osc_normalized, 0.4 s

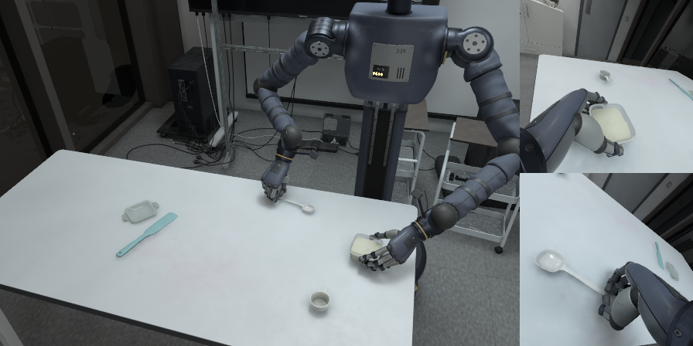R 360 -302 -5, 1 0 -100, 94 -33 1, 0, tips 17 36 105, 19 55 107, 7 44 71, -10 40 63, -21 39 57. L 552 22 35, -12 -81 -57, -99 15 0, 81, tips 16 3 125, 21 -96 126, 4 -92 125, -12 -90 121, -27 -88 110. Camera 1486 27 964, -76 -27 -59, -30 95 -4

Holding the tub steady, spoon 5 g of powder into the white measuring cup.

[0.000, 0.000, 0.000, 0.000, 0.000, 0.000, 0.99, 0.000, 0.000, 0.000, -0.002, -0.007, 0.000, 0.000, 0.000, -0.014, 0.000, 0.003, -0.006, -0.001, 0.003, -0.009, 0.002, 0.002, 0.001, 0.000, 0.000, 0.000, -0.39, 0.000, 0.000, 0.000, 0.000, 0.000, 0.000, 0.000, 0.000, 0.000, 0.000, 0.000, 0.000, 0.000, 0.000, 0.000]
